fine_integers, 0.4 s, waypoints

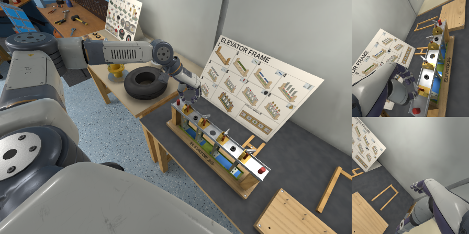R 391 -469 557, 0 0 -100, 100 0 0, 96, tips 15 -12 123, 21 106 124, 4 106 125, -13 107 122, -28 104 102. L 520 253 241, -1 1 -100, -51 86 1, 23, tips 15 -28 125, 24 -66 125, 6 -65 125, -10 -40 66, -21 -39 59. Base. Camera 112 43 701, 51 34 -79, 56 -83 0
39105,-46895,55652,-22223,-22205,3,9600,1496,-1204,12306,2110,10565,12424,396,10633,12532,-1254,10669,12162,-2813,10436,10222,51952,25303,24057,8310,-30252,-105,2259,1492,-2786,12453,2390,-6564,12518,640,-6526,12510,-972,-4012,6598,-2134,-3916,5929,0,0,0

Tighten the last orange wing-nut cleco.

39164,-46968,55642,-22223,-22200,5,9600,1492,-1201,12307,2112,10562,12425,393,10631,12533,-1256,10666,12164,-2814,10434,10224,51947,25134,24100,16804,-26487,-20,2253,1462,-2738,12402,2400,-6588,12533,642,-6543,12516,-965,-3991,6559,-2093,-3896,5929,-3,0,0
